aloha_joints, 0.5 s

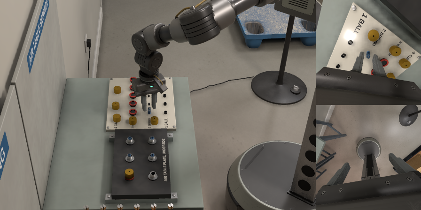R joints 122 10 -84 137 -73 29 -137, 310 -65 1236, 0 0 -100, 0 -100 0, 110. L joints 66 79 -98 87 -58 -3 -114, 359 619 896, 0 0 -100, 52 85 0, 25. Torso joints 870. Camera -546 1775 2088, 47 -62 -63, -80 -60 1
[1.146, 1.374, -1.716, 1.520, -1.008, -0.053, -1.985, 0.23, 2.129, 0.173, -1.470, 2.387, -1.269, 0.506, -2.389, 1.00, 0.870]

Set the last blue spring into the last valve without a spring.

[1.171, 1.395, -1.700, 1.548, -1.048, -0.057, -1.979, 0.08, 2.129, 0.173, -1.470, 2.389, -1.269, 0.506, -2.388, 1.00, 0.870]
